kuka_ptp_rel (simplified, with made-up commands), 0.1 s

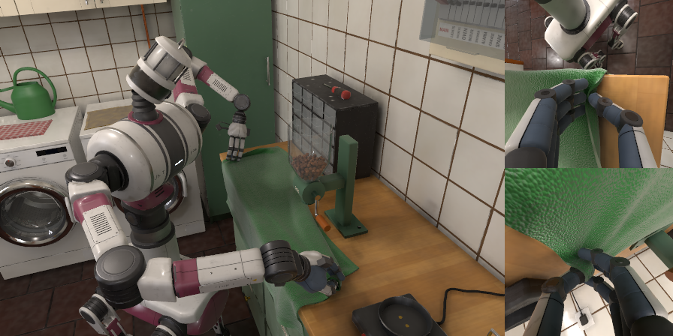R joints 92 36 98 76 -74 -47 -90, 738 -89 920, 33 65 -68, -57 71 41, 0, tips 0 -4 145, 23 -6 143, 0 13 149, -23 -5 143. L joints 66 145 91 139 -54 -63 -76, 141 421 901, -1 -46 -89, -63 69 -35, 3, tips 0 9 143, 23 -10 146, 0 -12 146, -23 -9 145. Torso joints 153. Camera 920 -774 1640, -43 76 -49, 88 47 -6

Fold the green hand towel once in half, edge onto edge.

R: PTP_REL {A1 0.12, A2 0.81, A3 -0.06, A4 1.01, A5 -0.01, A6 0.02, A7 0.31}
L: PTP_REL {A1 -0.17, A2 0.27, A3 0.80, A4 -0.22, A5 0.62, A6 -0.85, A7 -0.01}
L: GRIP(0.3)
